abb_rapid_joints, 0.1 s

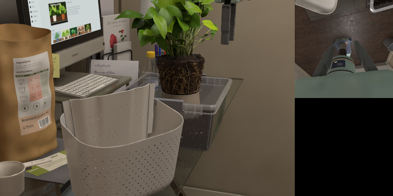R joints 14 21 -2 109 1 50 -16, 503 -135 1099, 0 0 -100, -2 -100 0, 51. Torso joints 207. Camera 359 829 1242, 31 -91 -27, -95 -32 0
MoveAbsJ [13.9,20.5,-2.4,109.4,1.1,50.1,-15.8], vmax, fine, tool0;
g_MoveTo 51.5;
Set_torso [206.5];

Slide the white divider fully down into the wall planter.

MoveAbsJ [10.0,26.2,-2.9,101.7,1.6,52.2,-7.0], vmax, fine, tool0;
g_MoveTo 11.5;
